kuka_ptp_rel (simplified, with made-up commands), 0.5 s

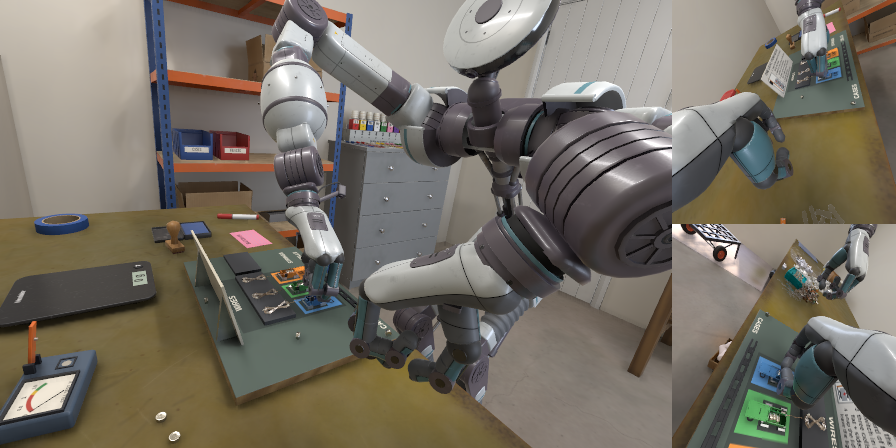R joints 157 18 -143 114 -44 4 143, 638 65 33, 8 1 -100, 14 99 3, 0, tips 24 49 133, 28 65 136, 9 56 78. L joints 136 73 -106 107 112 -52 -36, 694 340 106, 0 0 -100, -50 87 0, 3, tips 24 -42 133, 27 -76 136, 9 -54 93. Torso joints 289. Base. Camera 918 526 357, -53 -79 -31, -84 53 9

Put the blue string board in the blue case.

R: PTP_REL {A1 -0.29, A2 -0.09, A3 -0.16, A4 -0.10, A5 -0.01, A6 -0.26, A7 -0.17}
R: SET_thumb({thumb_x -1.2, thumb_y -8.7, thumb_z 5.9})
R: SET_index({index_x -2.1, index_y 8.0, index_z 6.0})
L: GRIP(3.0)
